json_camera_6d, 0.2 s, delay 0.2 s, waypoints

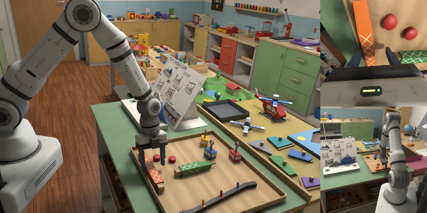R -26 217 986, 6 98 20, 92 -13 37, 67. Base. Camera 668, 4 -90 -43
{"arm": {"position": [-0.026, 0.217, 0.986], "rotation": [-0.391, -0.164, 0.906, 0.918, -0.135, 0.372], "gripper": 0.067}, "base": [0.000, 0.000, 0.000]}

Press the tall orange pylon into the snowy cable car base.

{"arm": {"position": [-0.026, 0.218, 0.987], "rotation": [-0.382, -0.172, 0.908, 0.922, -0.139, 0.362], "gripper": 0.040}, "base": [0.000, 0.000, 0.000]}
